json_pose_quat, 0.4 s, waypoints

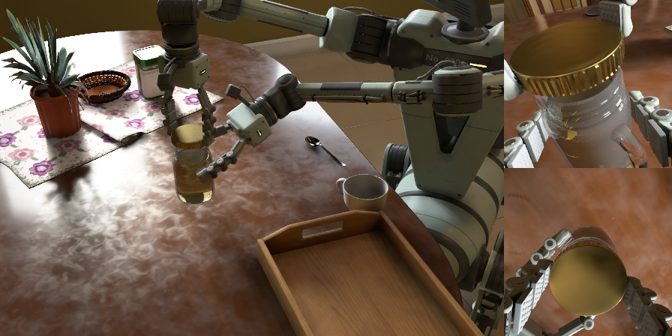R 564 -403 156, 0 0 -100, -7 -100 0, 74. L 559 -400 80, 76 -51 -41, -56 -83 0, 79. Camera 1549 267 838, -74 -40 -55, -46 89 -3
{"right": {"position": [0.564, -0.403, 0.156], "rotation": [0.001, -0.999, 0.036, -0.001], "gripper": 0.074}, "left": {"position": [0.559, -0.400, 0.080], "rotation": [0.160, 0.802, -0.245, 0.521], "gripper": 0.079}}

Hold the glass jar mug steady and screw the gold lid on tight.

{"right": {"position": [0.563, -0.403, 0.143], "rotation": [-0.001, -0.999, 0.044, -0.002], "gripper": 0.065}, "left": {"rotation": [0.158, 0.804, -0.243, 0.519], "gripper": 0.069}}
